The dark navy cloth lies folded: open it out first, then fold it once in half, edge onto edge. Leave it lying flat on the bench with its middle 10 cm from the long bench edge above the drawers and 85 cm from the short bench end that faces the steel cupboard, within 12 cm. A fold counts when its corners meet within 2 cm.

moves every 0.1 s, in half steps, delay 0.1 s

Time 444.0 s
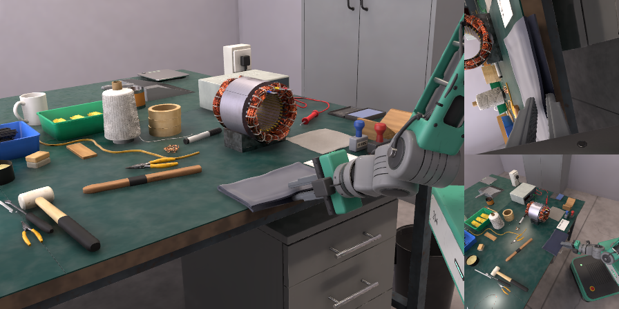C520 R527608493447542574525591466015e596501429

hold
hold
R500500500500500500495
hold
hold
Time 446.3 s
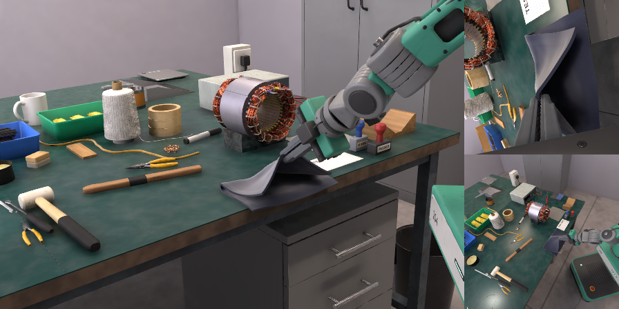C520 R523591499455564562537576447002e616486429

R480474527486498489500
R481478526487500491500
R482482524489500494500
R486488517491500495500
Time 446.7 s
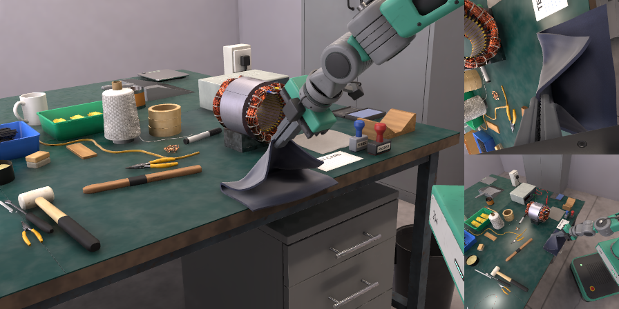C520 R519585505460573555543568441002e613484429

R491492513494500496500
R495498509497500497500
hold
R500500500
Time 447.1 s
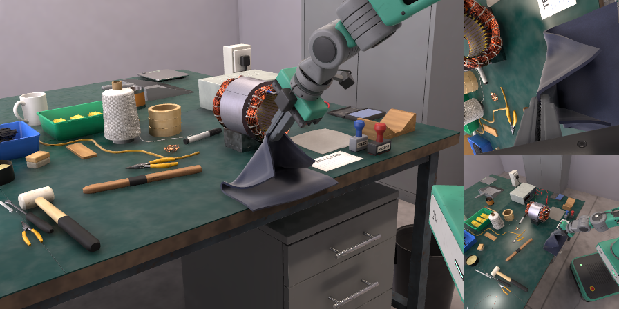C520 R517583508462577552544564438002e610484430

hold
hold
hold
hold
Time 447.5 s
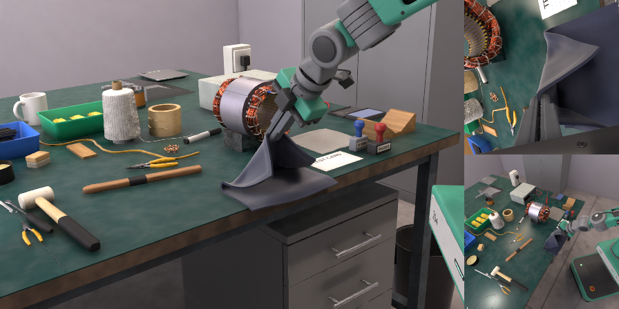C520 R517583508462577552544564438002e610484430

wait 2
R498492501499500498500
R495484503
R491472504
R490464507
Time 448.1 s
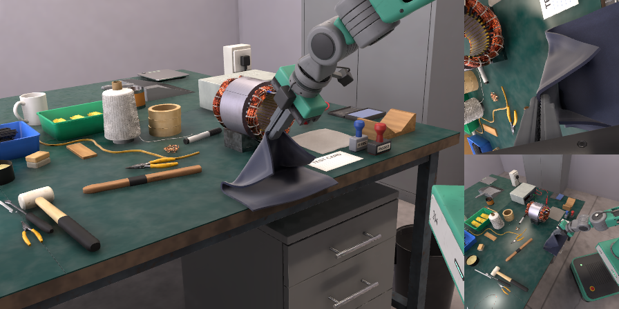C520 R516582508463577552545564438002e610483430

R491454509
R491448509
R490442511
R490444511
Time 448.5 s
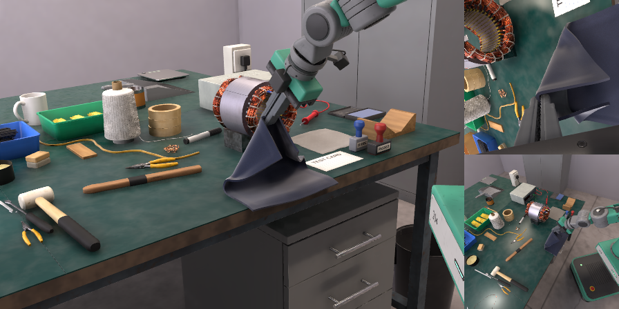C520 R514573509462577552545564438002e611482430

R489446510
R489448505
R487446500
R485446496
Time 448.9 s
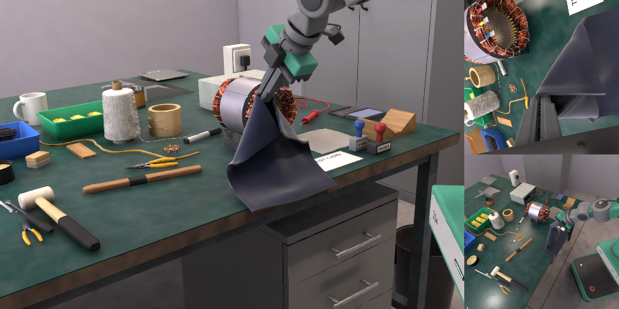C520 R512561511462577552545564438002e612481429

R480442496
R478444495
R472446491
R468448488
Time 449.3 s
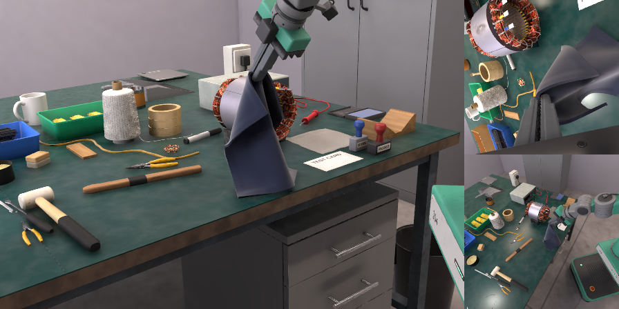C520 R508550510463577552545564438002e612480430

R464454488
R462462489
R457472489
R452478487
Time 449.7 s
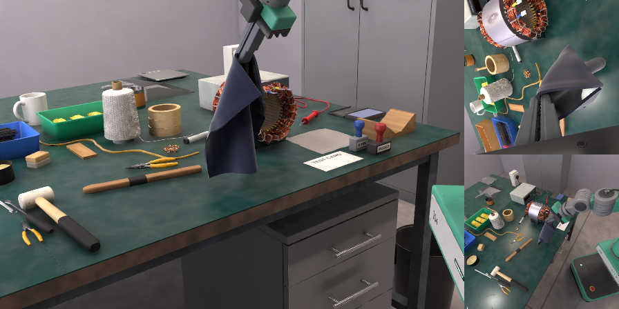C520 R501540508463577552545564437002e608479431

R446486488
R441490488
R440496488
R442498489
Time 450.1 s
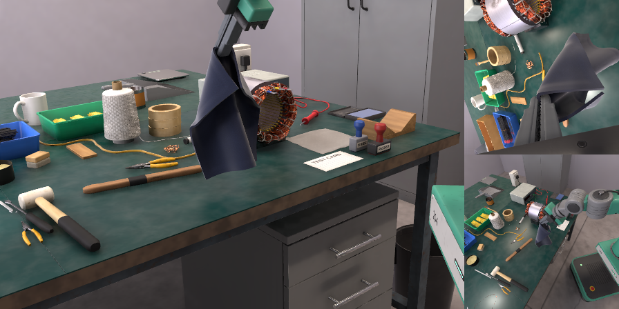C520 R490537505463577552545564437002e599479434

R442500489
R443500491
R443502491
R443504491
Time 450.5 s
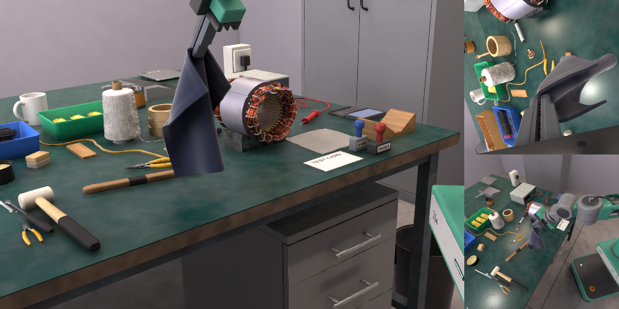C520 R478537503463577552545564437002e588481436

R441504492
R441502492
R444502493
R445502490
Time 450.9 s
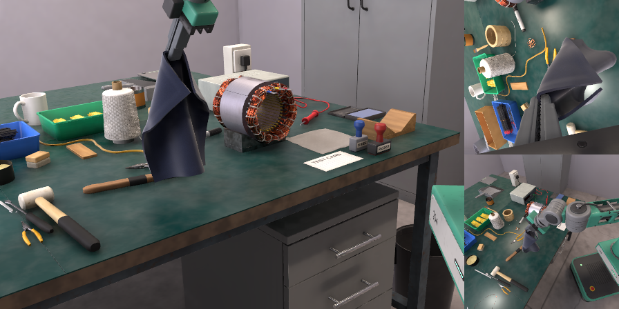C520 R465537501463577552545564437002e573487437

R447500489
R447500489
R452502491
R460504494
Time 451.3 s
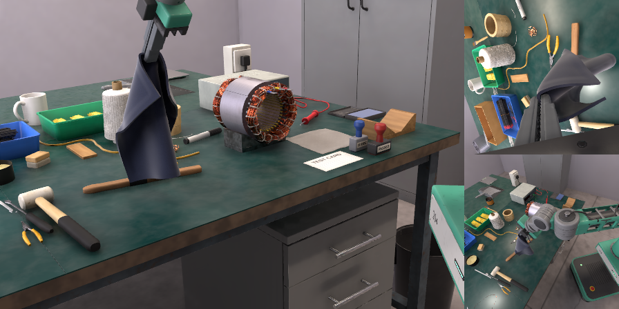C520 R455538500463577552545564437002e565491437

R471502496
R480502496
R490500498
hold
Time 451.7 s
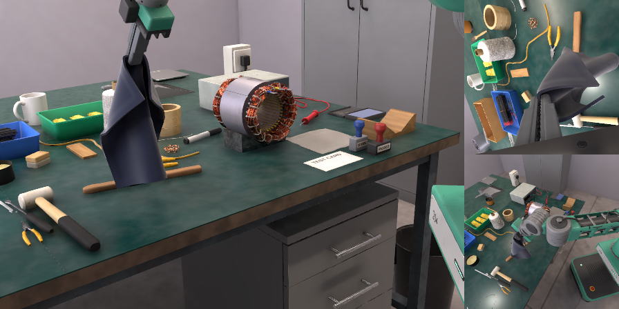C520 R448538498463577552545564437002e557497437

hold
R500500500
hold
hold
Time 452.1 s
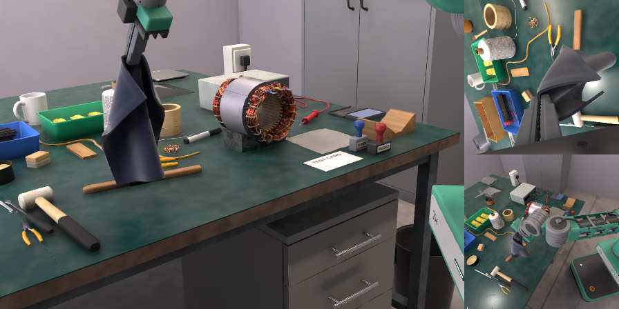C520 R448538498463577552545564438002e557497437

hold
hold
hold
hold
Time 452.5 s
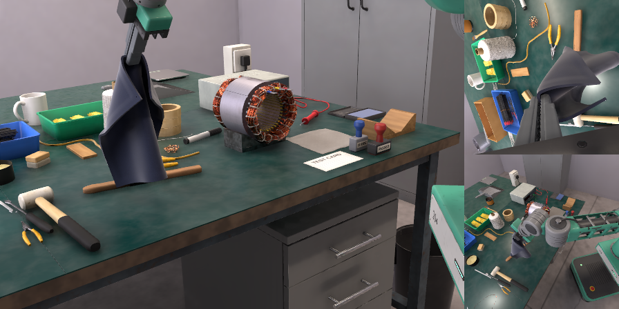C520 R448538498463577552545564438002e557497437

hold
hold
hold
hold
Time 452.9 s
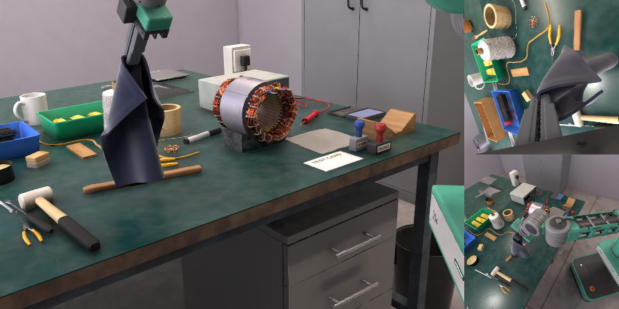C520 R448538498463577552545564438002e557497437

hold
hold
hold
hold
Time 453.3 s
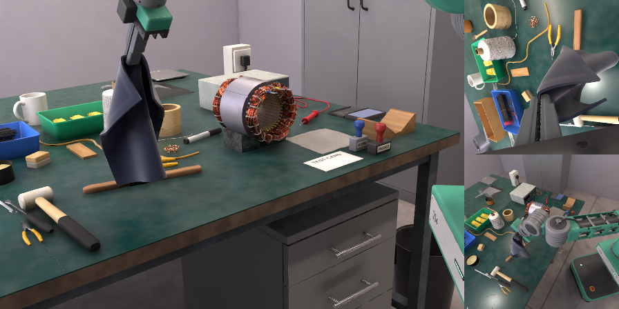C520 R448538498463577552545564438002e557497437

hold
hold
hold
hold
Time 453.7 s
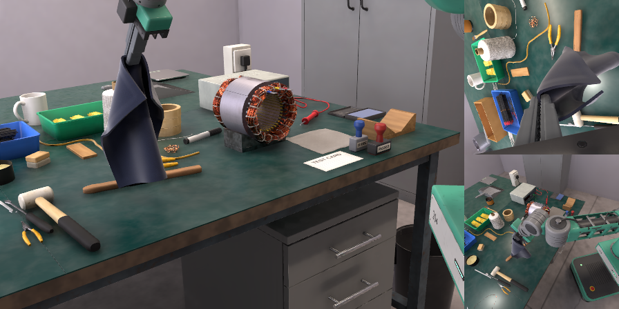C520 R448538498463577552545564438002e557497437

hold
hold
hold
hold
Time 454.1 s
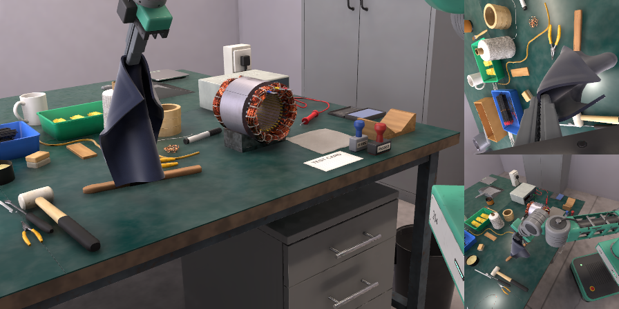C520 R448538498463577552545564438002e557497437

hold
hold
hold
hold
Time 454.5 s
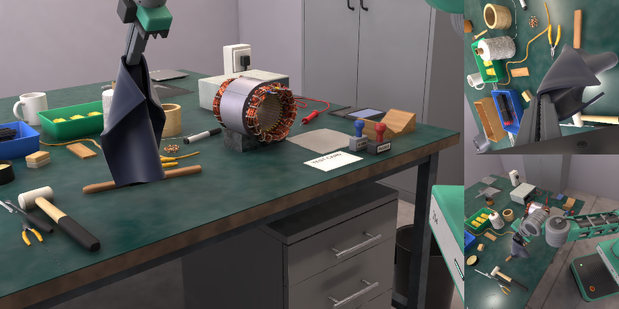C520 R448538498463577552545564438002e557497437

hold
hold
hold
hold
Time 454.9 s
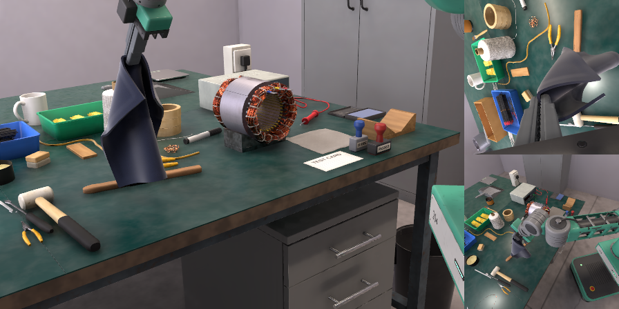C520 R448538498463577552545564438002e557497437

hold
hold
hold
hold
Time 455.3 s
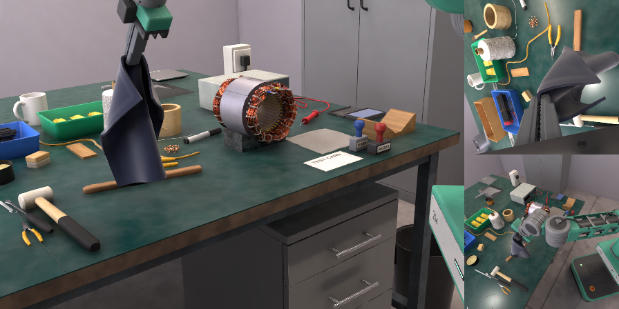C520 R448538498463577552545564438002e557497437

hold
hold
hold
hold
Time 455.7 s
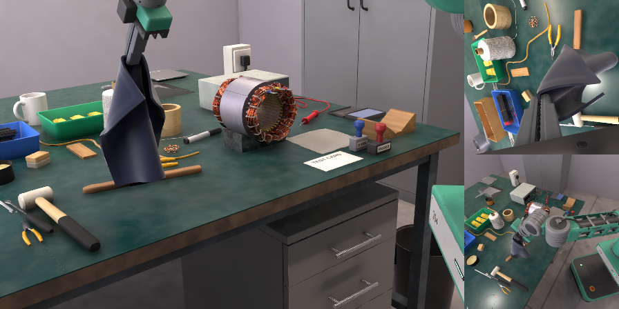C520 R448538498463577552545564438002e557497437

hold
hold
hold
hold
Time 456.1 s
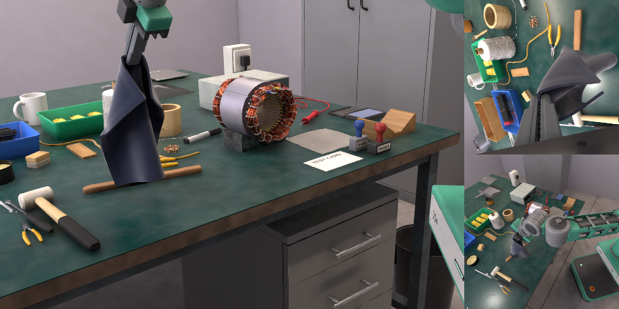C520 R448538498463577552545564438002e557497437

hold
hold
hold
hold
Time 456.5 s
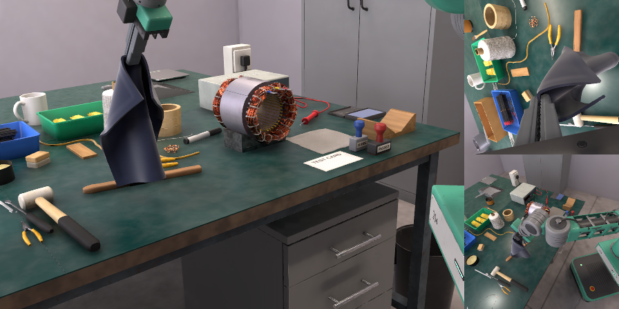C520 R448538498463577552545564438002e557497437

hold
hold
hold
hold
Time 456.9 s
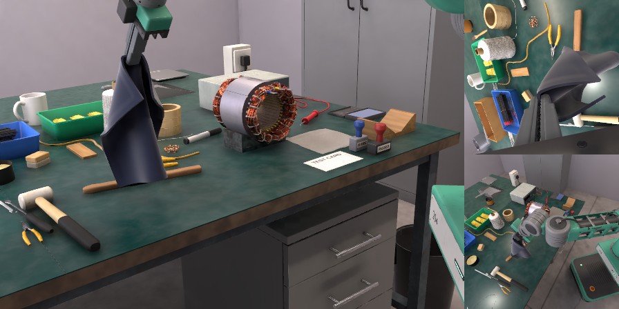C520 R448538498463577552545564438002e557497437

hold
hold
hold
hold
